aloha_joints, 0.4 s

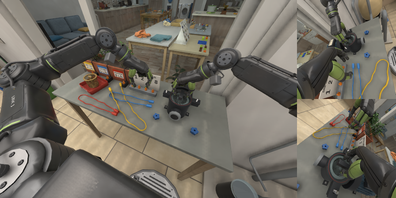R joints 94 22 -83 82 108 -65 -29, 496 32 140, 3 0 -100, 5 100 0, 35, tips 15 22 124, 24 72 126, 6 71 125, -10 41 63, -22 39 58. L joints 96 68 -76 111 109 -71 -14, 429 223 186, 0 -1 -100, -51 86 -1, 44, tips 15 -17 124, 23 -77 126, 6 -77 125, -10 -40 66, -22 -39 60. Torso joints 312. Base. Head 24 46. Camera 96 34 482, 63 28 -72, 41 -91 0
[1.676, 1.181, -1.321, 1.942, 1.900, -1.244, -0.246, 0.46, 0.015, -0.017, 0.124, 0.023, -0.077, 0.126, 0.006, -0.077, 0.125, -0.010, -0.040, 0.066, -0.022, -0.039, 0.060, 1.637, 0.378, -1.452, 1.439, 1.883, -1.129, -0.506, 0.36, 0.015, 0.022, 0.124, 0.024, 0.072, 0.126, 0.006, 0.071, 0.125, -0.010, 0.041, 0.063, -0.022, 0.039, 0.058, 0.312, 0.000, 0.000, 0.000, 0.420, 0.803]

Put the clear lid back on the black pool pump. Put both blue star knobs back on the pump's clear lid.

[1.660, 1.165, -1.418, 2.198, 1.488, -1.142, 0.428, 0.46, 0.015, -0.017, 0.124, 0.023, -0.077, 0.126, 0.006, -0.077, 0.125, -0.010, -0.041, 0.066, -0.021, -0.039, 0.060, 1.735, 0.418, -1.419, 1.478, 1.940, -1.196, -0.438, 0.46, 0.015, 0.018, 0.124, 0.024, 0.076, 0.125, 0.006, 0.076, 0.125, -0.010, 0.041, 0.065, -0.021, 0.039, 0.059, 0.312, 0.000, 0.000, 0.000, 0.420, 0.803]
